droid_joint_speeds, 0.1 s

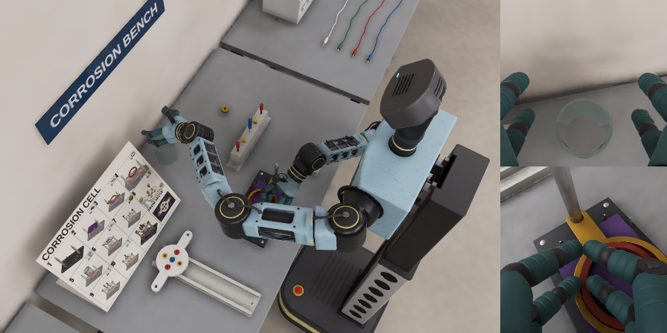R joints 5 12 -55 115 23 -59 87, 324 147 925, 24 74 -63, 90 -42 -15, 0, tips 19 -8 129, 19 7 129, -19 10 131, -19 -10 130. L joints 77 27 -89 68 -144 41 -31, 747 137 1033, 81 -10 -57, -12 -99 0, 92, tips 19 54 131, 19 -54 131, -19 -54 131, -19 54 131. Torso joints 781. Base. Camera 49 750 2329, 25 -43 -87, -84 -54 3

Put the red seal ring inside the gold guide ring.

[0.00, 0.00, 0.00, 0.00, 0.00, 0.00, 0.00, 0.87, 0.000, 0.000, 0.000, 0.000, 0.000, 0.000, 0.000, 0.023, -0.003, 0.000, -0.013, 0.006, 0.00, 0.00, 0.00, 0.00, 0.00, 0.00, 0.00, 0.17, 0.000, 0.000, 0.000, 0.000, 0.000, 0.000, 0.000, 0.000, 0.000, 0.000, 0.000, 0.000, 0.000, 0.000, 0.000, 0.00]
